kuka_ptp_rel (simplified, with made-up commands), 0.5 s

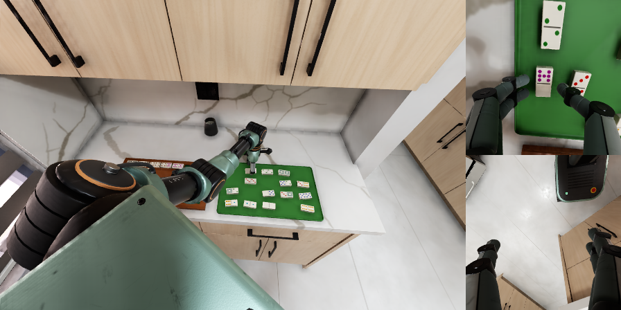R joints -34 7 140 0 -106 -83, 228 -272 119, 0 -10 -100, 5 99 -10, 126, tips 0 -75 146, 12 74 147, -12 74 147. L joints 36 10 48 8 -84 33, 588 335 39, 0 0 -100, -76 -65 0, 41, tips 0 29 146, 12 -29 147, -12 -29 147. Torso joints 945. Base. Head 40 50. Camera 112 50 783, 49 42 -76, 64 -77 0

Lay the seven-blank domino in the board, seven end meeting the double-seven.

L: PTP_REL {A1 0.78, A2 -0.21, A3 -3.70, A4 -0.19, A5 2.87, A6 -0.84}
L: GRIP(19.0)
L: SET_thumb({thumb_x 0.0, thumb_y -5.5, thumb_z 0.0})
L: SET_index({index_x 0.0, index_y 5.2, index_z 0.0})
L: SET_middle({middle_x 0.0, middle_y 6.2, middle_z 0.0})
